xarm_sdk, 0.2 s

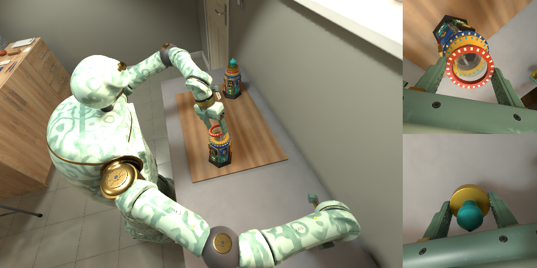R 570 -549 63, -1 -1 -100, 98 -21 -1, 58. L 457 -107 219, 15 -27 -95, 45 -84 31, 71. Base. Camera 274 -545 787, 16 61 -78, 92 -38 -11
right.set_servo_cartesian([569.9, -549.4, 63.4, -179.6, 0.6, 78.2])
right.set_gripper_position(448)
left.set_servo_cartesian([457.3, -106.9, 218.6, 161.9, 0.1, 28.2])
left.set_gripper_position(547)
base.move(0.0, 0.0, 0.0)

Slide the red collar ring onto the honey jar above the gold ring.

right.set_servo_cartesian([569.9, -550.0, 63.3, -179.6, 0.6, 78.2])
right.set_gripper_position(372)
left.set_servo_cartesian([459.0, -111.4, 214.4, 161.3, 0.1, 28.2])
left.set_gripper_position(470)
base.move(-0.1, -0.1, 0.0)
